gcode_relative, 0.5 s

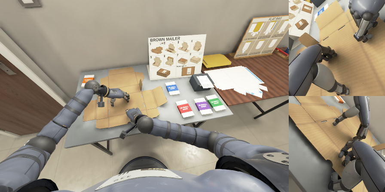R 400 39 0, 11 5 -99, 89 45 12, 26, tips 16 19 106, 16 75 107, 6 43 74, -10 40 66, -21 39 59. L 524 112 16, 2 1 -100, -27 96 0, 90, tips 14 4 125, 20 -99 125, 2 -103 124, -12 -100 122, -27 -98 105. Base. Head -6 54. Camera 120 -8 627, 59 -6 -81, -11 -99 0

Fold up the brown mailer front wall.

T1 G91 G1 X3.0 Y0.1 Z-1.5 A-0.2 B0.5 C0.1 S25.8
T2 G91 G1 X0.0 Y0.0 Z0.0 A0.0 B0.0 C0.0 S88.9
